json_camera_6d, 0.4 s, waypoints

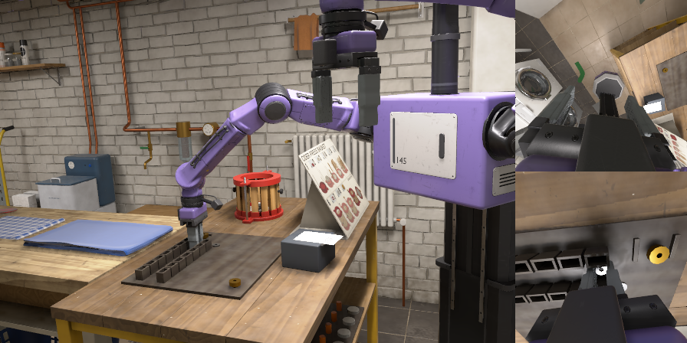R -187 223 1419, 6 98 18, 29 -19 94, 21. L 134 -85 717, 6 98 19, -49 -14 86, 94. Base. Camera 494, -6 -98 -19
{"right": {"position": [-0.187, 0.223, 1.419], "rotation": [-0.954, 0.001, 0.300, 0.294, -0.193, 0.936], "gripper": 0.021}, "left": {"position": [0.134, -0.085, 0.717], "rotation": [-0.868, 0.141, -0.476, -0.493, -0.135, 0.860], "gripper": 0.094}, "base": [0.000, 0.000, 0.000]}

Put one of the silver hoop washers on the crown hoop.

{"right": {"position": [-0.189, 0.157, 1.418], "rotation": [-0.954, 0.001, 0.300, 0.294, -0.193, 0.936], "gripper": 0.000}, "left": {"position": [0.135, -0.085, 0.717], "rotation": [-0.868, 0.141, -0.476, -0.493, -0.135, 0.860], "gripper": 0.094}, "base": [0.000, 0.000, 0.000]}
